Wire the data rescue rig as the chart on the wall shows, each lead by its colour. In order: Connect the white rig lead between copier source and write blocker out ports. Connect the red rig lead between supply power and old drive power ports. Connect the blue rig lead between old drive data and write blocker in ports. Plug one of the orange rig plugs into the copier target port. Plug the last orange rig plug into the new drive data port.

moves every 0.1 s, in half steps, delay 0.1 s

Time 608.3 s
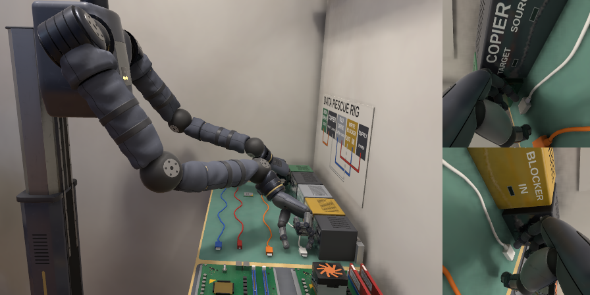C513 R556616454498582442600500496027t515517625i515575626m506544574r490540566l478539559e472562432 L562616576503582557400500505026t515483625i515427625m506456574r490460566l478461560e465555577

R504508499501500501500i499503500 L507506496i500494500
R504504499i499504500 Lt501500500i500494500
Rt501500500 L507504496
Rt501505500i500496500 Lt501495500i500502500
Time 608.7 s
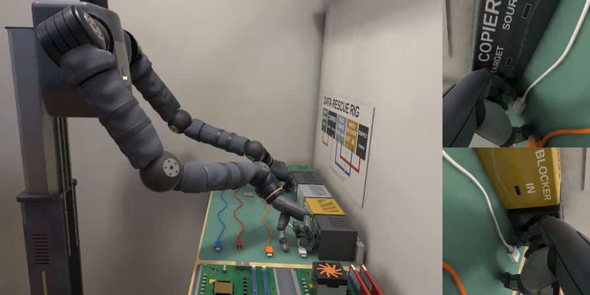C513 R556619454498582443600499496027t514517624i515576626m506544574r490540566l478539559e472562433 L562619576503582557400501504027t514483624i515425625m506456574r490460566l478461560e465555577

Ri500494500 Li500504500
Rt501506500 Li500505500
Rt501505500i500493500 Lt501495500i500505500
Rt501505500i500493500 Lt502495500i501505500
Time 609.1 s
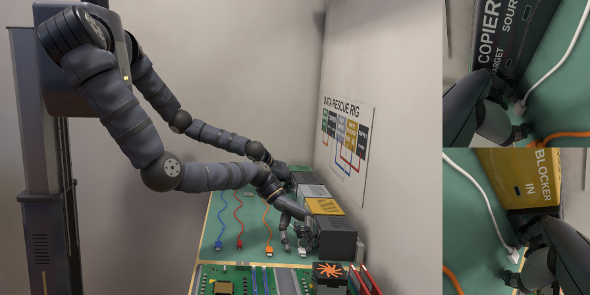C513 R557619454498582443600499496021t514521625i515572626m506543574r490540566l478539559e472562433 L563619576503582557400501504021t513480624i515430625m506456574r490460566l478461560e465555576

Rt501505500i500493500 Lt502495500i501505500
Rt501505500i501492500 Lt502495500i501505500
Rt501505500i501491500 Lt501495500i500505500
Rt501506500i501490499 Lt501495500i501506500
